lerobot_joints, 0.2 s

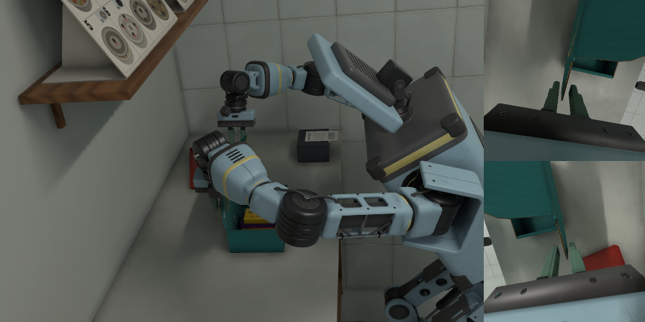R joints 136 34 -86 77 108 -92 -45, 602 -173 1011, 4 25 -97, 100 1 4, 20. L joints 138 31 -90 78 109 -89 -42, 599 143 1010, 5 -25 -97, -100 0 -5, 20. Torso joints 331. Base. Camera 266 1419 1862, 18 -86 -48, -98 -14 -11
{"right_j1.pos": 135.9, "right_j2.pos": 33.9, "right_j3.pos": -86.1, "right_j4.pos": 76.8, "right_j5.pos": 107.7, "right_j6.pos": -91.8, "right_j7.pos": -45.2, "right_grip.pos": 18, "left_j1.pos": 138.0, "left_j2.pos": 31.0, "left_j3.pos": -89.5, "left_j4.pos": 77.6, "left_j5.pos": 109.1, "left_j6.pos": -88.6, "left_j7.pos": -41.8, "left_grip.pos": 18, "t1.pos": 331.1, "forward.pos": 0.0, "left.pos": 0.0, "turn_left.pos": 0.0}

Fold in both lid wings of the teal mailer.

{"right_j1.pos": 135.8, "right_j2.pos": 33.8, "right_j3.pos": -86.0, "right_j4.pos": 76.9, "right_j5.pos": 107.7, "right_j6.pos": -91.7, "right_j7.pos": -45.0, "right_grip.pos": 18, "left_j1.pos": 137.9, "left_j2.pos": 30.9, "left_j3.pos": -89.4, "left_j4.pos": 77.7, "left_j5.pos": 109.1, "left_j6.pos": -88.4, "left_j7.pos": -41.6, "left_grip.pos": 18, "t1.pos": 331.2, "forward.pos": -0.1, "left.pos": -0.1, "turn_left.pos": 0.0}
